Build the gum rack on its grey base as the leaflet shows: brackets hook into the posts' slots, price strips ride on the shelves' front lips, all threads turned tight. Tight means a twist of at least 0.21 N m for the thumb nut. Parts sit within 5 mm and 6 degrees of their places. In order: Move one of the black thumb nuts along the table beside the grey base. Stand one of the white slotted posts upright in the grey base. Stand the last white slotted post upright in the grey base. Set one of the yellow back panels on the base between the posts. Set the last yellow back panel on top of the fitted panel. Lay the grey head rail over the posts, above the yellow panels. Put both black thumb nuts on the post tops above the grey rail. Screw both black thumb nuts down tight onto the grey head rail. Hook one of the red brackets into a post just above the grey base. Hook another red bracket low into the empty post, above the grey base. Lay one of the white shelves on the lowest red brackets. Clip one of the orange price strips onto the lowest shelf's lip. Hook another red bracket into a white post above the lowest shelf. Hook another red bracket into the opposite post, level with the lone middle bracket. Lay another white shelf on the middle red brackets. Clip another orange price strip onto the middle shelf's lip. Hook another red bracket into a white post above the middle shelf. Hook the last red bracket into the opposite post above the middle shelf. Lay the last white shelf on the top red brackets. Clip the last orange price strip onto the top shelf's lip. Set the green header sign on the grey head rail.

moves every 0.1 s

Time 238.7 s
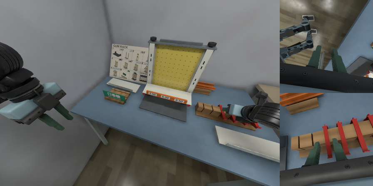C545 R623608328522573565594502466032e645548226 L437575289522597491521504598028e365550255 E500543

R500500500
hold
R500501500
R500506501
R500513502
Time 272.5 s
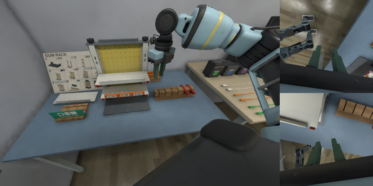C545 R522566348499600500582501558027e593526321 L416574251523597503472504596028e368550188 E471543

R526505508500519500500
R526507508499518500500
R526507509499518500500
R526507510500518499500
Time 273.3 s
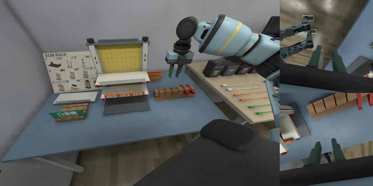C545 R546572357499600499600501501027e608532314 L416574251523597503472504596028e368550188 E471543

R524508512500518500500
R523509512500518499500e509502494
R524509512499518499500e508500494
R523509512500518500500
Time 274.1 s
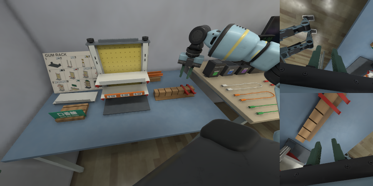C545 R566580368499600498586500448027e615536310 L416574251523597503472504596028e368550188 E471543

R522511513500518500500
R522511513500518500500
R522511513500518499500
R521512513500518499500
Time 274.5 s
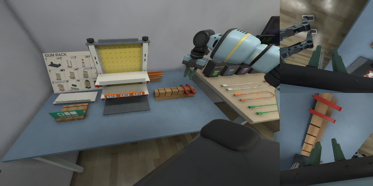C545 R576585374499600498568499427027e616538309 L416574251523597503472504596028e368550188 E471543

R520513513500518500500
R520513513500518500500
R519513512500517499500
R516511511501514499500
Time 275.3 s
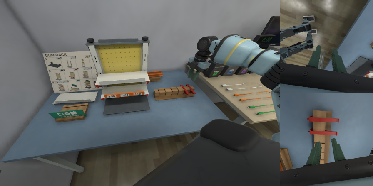C545 R586592380498600498541499409027e615540310 L416574251523597503472504596028e368550188 E471543

R500500500
B502499502
B507496512
B516492528
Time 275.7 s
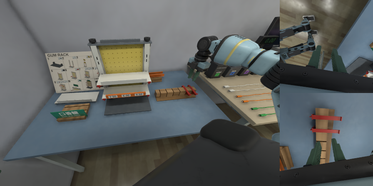C544 R586592381498600498541499409027e616540309 L416574252523597503472504596028e368550189 E471543

B526488544
B535485557
B539484564
B539484565
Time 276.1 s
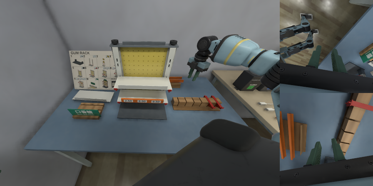C545 R586592380498600498541499409027e618540305 L416574251523597503472504596028e368550189 E471543

B536484561
B531486552
B523490539
B513495522
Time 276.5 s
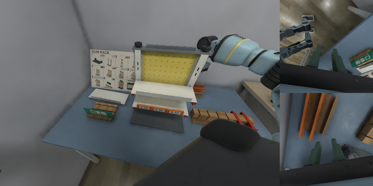C545 R586593380498600497541498409027e616540307 L416574251523597503472504596028e368550188 E471543

hold
hold
hold
hold
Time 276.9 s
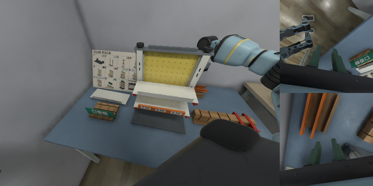C544 R586592380498600498541499409027e615540310 L416574251523597503472504596028e368550188 E471543

hold
hold
hold
R505506503500506500500
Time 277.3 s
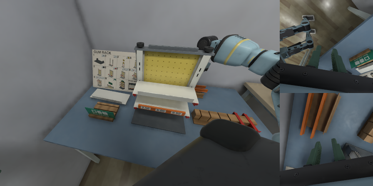C545 R587592381498600498540499408027e615540310 L416574251523597503472504596028e368550188 E471543

R511513507500512500500
R516517510499515499500
R518518511500517499500
R518519511500518500500
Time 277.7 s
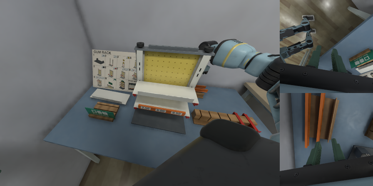C545 R593599384499600498520498402027e614542311 L416574251523597503472504596028e368550188 E471543

R518519511500519500500
R517520511500519499500
R515521510500518499500
R511519507500514499500
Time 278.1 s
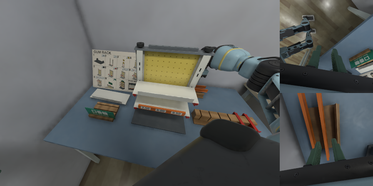C545 R601609389498600497490497401027e610545314 L416574251523597503472504596028e368550188 E471543

R506515504500511500500
R503509502500506500500
hold
hold
hold
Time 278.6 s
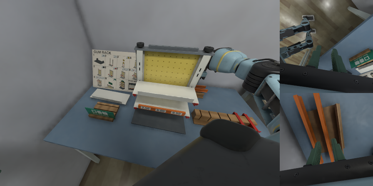C545 R602612390498600497482497402027e608547316 L416574251523597503472504596028e368550188 E471543

hold
hold
R500500499
hold
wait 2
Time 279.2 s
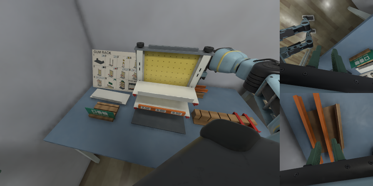C545 R602612390498600497482497402027e608547315 L416574251523597503472504596028e368550188 E471543

R501507499
R502514498500501500500
R502520498
R501522499
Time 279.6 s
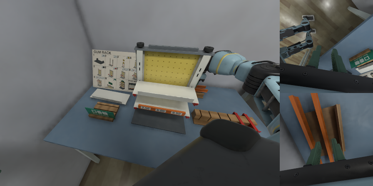C545 R602617389498600497482497402027e608549315 L416574251523597503472504596028e368550188 E471543

R500519500
R500513500e496501503
R500506500e498499501
hold
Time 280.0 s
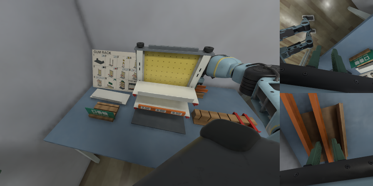C545 R602623389498600497482497402027e607550316 L416574251523597503472504596028e368550188 E471543

hold
R500500500
R500500500500500500472
hold
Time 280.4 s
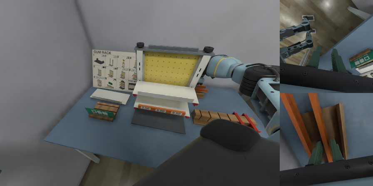C545 R602624389498600497482497402015e607551316 L416574251523597503472504596028e368550188 E471543

hold
hold
R500498500
R500490500
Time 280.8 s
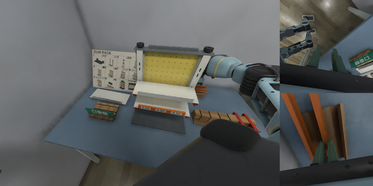C545 R602623389498600497482497402008e607551316 L416574251523597503472504596028e368550188 E471543

R500480500
R500476500500498500500
R499476499500496500500
R496476497500491500500
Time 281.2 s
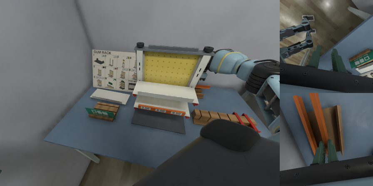C545 R602613389498600497486497401008e609547315 L416574251523597503472504596028e368550188 E471543

R494475495500486500500
R492475493500484500500
R490476490500483501500
R488478489500483501500
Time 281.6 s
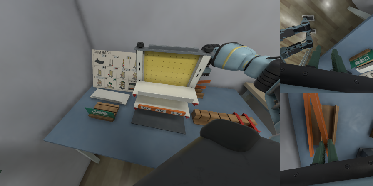C545 R598602385498600498511498401008e613544312 L416574251523597503472504596028e368550188 E471543

R488480489500485501500
R489484490500487500500
R492489492500490500500
R495494496
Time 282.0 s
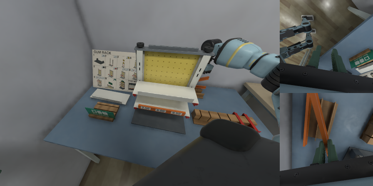C545 R594596382499600498528499404008e617542309 L416574251523597503472504596028e368550188 E471543

hold
hold
B499500499
B494503491
R500500499 B485508475
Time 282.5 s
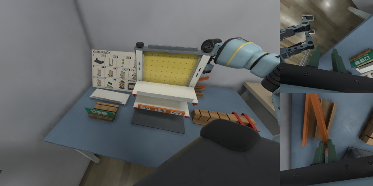C545 R594596381498600498528498404008e617542307 L416574251523597503472504596028e368550188 E471543

B475514458
B467518445
B462521437
B460522435
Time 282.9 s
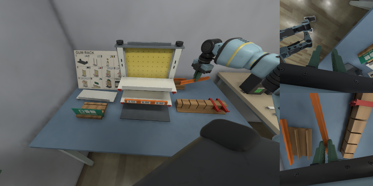C545 R594596381498600498528498404008e617542309 L416574251523597503472504596028e368550188 E471543

R499500500500499500500 B462521437
R499499500 B468518445
B475513458
B485508474
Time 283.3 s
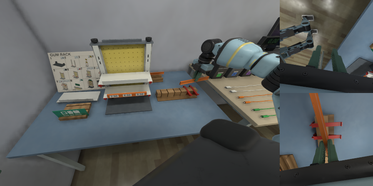C544 R594595382498600498529499404008e617542309 L416574252523597503472504596028e368550189 E471543

hold
hold
hold
hold
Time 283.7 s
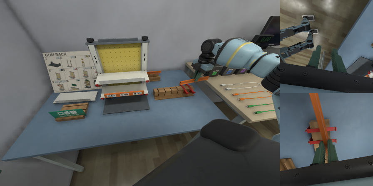C545 R594596381498600498529498404008e617542308 L416574251523597503472504596028e369550187 E471543

hold
hold
hold
R492498497500494500500
